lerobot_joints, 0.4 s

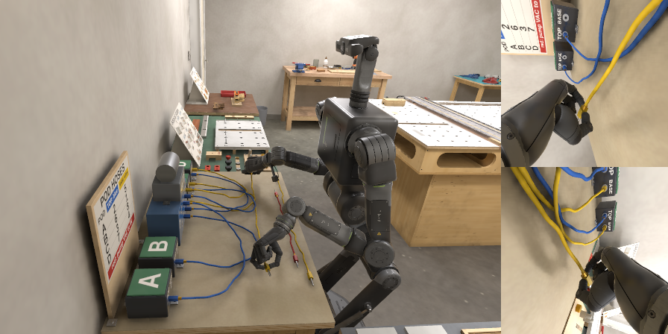R joints -20 13 -1 131 -29 -73 -8, 312 -374 40, 2 -69 -72, 100 3 0, 2, tips 19 34 105, 18 59 107, 7 44 63, -10 41 56, -22 41 51. L joints -13 12 -16 127 -41 -85 1, 325 312 40, -3 69 -72, -100 -5 0, 2, tips 18 -34 106, 19 -59 108, 7 -44 63, -10 -41 57, -22 -41 51. Torso joints 385. Base. Camera 483 1093 784, -10 -90 -43, -99 9 5
{"right_j1.pos": -20.3, "right_j2.pos": 13.3, "right_j3.pos": -0.9, "right_j4.pos": 130.7, "right_j5.pos": -28.8, "right_j6.pos": -72.8, "right_j7.pos": -8.1, "right_grip.pos": 2, "right_thumb_x.pos": 18.7, "right_thumb_y.pos": 34.3, "right_thumb_z.pos": 105.4, "right_index_x.pos": 18.4, "right_index_y.pos": 58.9, "right_index_z.pos": 107.0, "right_middle_x.pos": 6.7, "right_middle_y.pos": 44.1, "right_middle_z.pos": 63.1, "right_ring_x.pos": -9.8, "right_ring_y.pos": 41.3, "right_ring_z.pos": 56.4, "right_little_x.pos": -21.7, "right_little_y.pos": 41.2, "right_little_z.pos": 50.8, "left_j1.pos": -12.7, "left_j2.pos": 11.8, "left_j3.pos": -15.9, "left_j4.pos": 127.4, "left_j5.pos": -40.8, "left_j6.pos": -84.9, "left_j7.pos": 1.2, "left_grip.pos": 2, "left_thumb_x.pos": 18.1, "left_thumb_y.pos": -34.2, "left_thumb_z.pos": 105.6, "left_index_x.pos": 18.7, "left_index_y.pos": -58.8, "left_index_z.pos": 107.6, "left_middle_x.pos": 6.7, "left_middle_y.pos": -43.7, "left_middle_z.pos": 63.1, "left_ring_x.pos": -9.7, "left_ring_y.pos": -40.7, "left_ring_z.pos": 56.8, "left_little_x.pos": -21.6, "left_little_y.pos": -40.7, "left_little_z.pos": 51.1, "t1.pos": 384.7, "forward.pos": 0.0, "left.pos": 0.0, "turn_left.pos": 0.0}

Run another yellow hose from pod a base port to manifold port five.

{"right_j1.pos": -20.9, "right_j2.pos": 13.4, "right_j3.pos": -1.2, "right_j4.pos": 132.9, "right_j5.pos": -29.9, "right_j6.pos": -74.2, "right_j7.pos": -9.1, "right_grip.pos": 0, "right_thumb_x.pos": 19.2, "right_thumb_y.pos": 43.4, "right_thumb_z.pos": 100.7, "right_index_x.pos": 20.2, "right_index_y.pos": 49.2, "right_index_z.pos": 102.3, "right_middle_x.pos": 6.7, "right_middle_y.pos": 45.1, "right_middle_z.pos": 62.1, "right_ring_x.pos": -9.8, "right_ring_y.pos": 42.5, "right_ring_z.pos": 55.8, "right_little_x.pos": -21.3, "right_little_y.pos": 41.4, "right_little_z.pos": 50.5, "left_j1.pos": -13.1, "left_j2.pos": 11.9, "left_j3.pos": -16.6, "left_j4.pos": 129.5, "left_j5.pos": -42.4, "left_j6.pos": -86.6, "left_j7.pos": -0.1, "left_grip.pos": 0, "left_thumb_x.pos": 18.1, "left_thumb_y.pos": -44.0, "left_thumb_z.pos": 100.6, "left_index_x.pos": 20.5, "left_index_y.pos": -48.9, "left_index_z.pos": 101.6, "left_middle_x.pos": 6.7, "left_middle_y.pos": -44.7, "left_middle_z.pos": 62.4, "left_ring_x.pos": -10.1, "left_ring_y.pos": -42.5, "left_ring_z.pos": 56.0, "left_little_x.pos": -21.5, "left_little_y.pos": -41.7, "left_little_z.pos": 50.2, "t1.pos": 384.7, "forward.pos": 0.2, "left.pos": -0.1, "turn_left.pos": 0.0}
